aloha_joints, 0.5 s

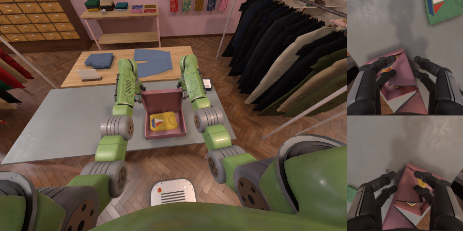R joints -5 28 49 31 136 124 -61, 670 -149 241, 14 0 -99, -92 -38 -13, 37, tips 19 -26 146, 18 27 147, -18 28 147, -18 -27 147. L joints -5 29 48 31 136 124 -61, 673 152 242, 14 0 -99, 92 -37 13, 38, tips 18 26 146, 18 -27 147, -18 -28 147, -18 27 147. Torso joints 796. Base. Camera 106 -9 831, 55 -7 -83, -12 -99 0
[-0.083, 0.514, 0.832, 0.539, 2.371, 2.167, -1.060, 0.30, 0.018, 0.026, 0.146, 0.018, -0.027, 0.147, -0.018, -0.028, 0.147, -0.018, 0.027, 0.147, -0.087, 0.495, 0.852, 0.539, 2.375, 2.166, -1.060, 0.30, 0.019, -0.026, 0.146, 0.018, 0.027, 0.147, -0.018, 0.028, 0.147, -0.018, -0.027, 0.147, 0.796, 0.000, 0.000, 0.000]

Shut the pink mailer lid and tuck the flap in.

[-0.088, 0.424, 0.896, 0.596, 2.362, 2.182, -1.064, 0.30, 0.018, 0.027, 0.146, 0.018, -0.027, 0.146, -0.018, -0.023, 0.146, -0.018, 0.027, 0.147, -0.093, 0.408, 0.914, 0.593, 2.362, 2.179, -1.065, 0.30, 0.019, -0.026, 0.146, 0.018, 0.027, 0.147, -0.018, 0.023, 0.146, -0.018, -0.028, 0.147, 0.796, 0.000, 0.000, 0.000]
